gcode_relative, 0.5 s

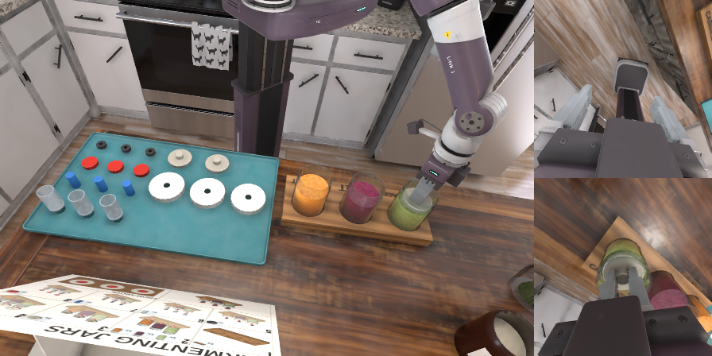R 590 -152 120, 1 0 -100, 8 -100 0, 21. L 385 153 299, 0 0 -100, 0 -100 0, 94. Base. Camera 664 -715 641, -46 45 -76, 63 77 8

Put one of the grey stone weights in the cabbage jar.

T1 G91 G1 X-0.5 Y0.3 Z2.0 A0.0 B0.0 C0.0 S35.8
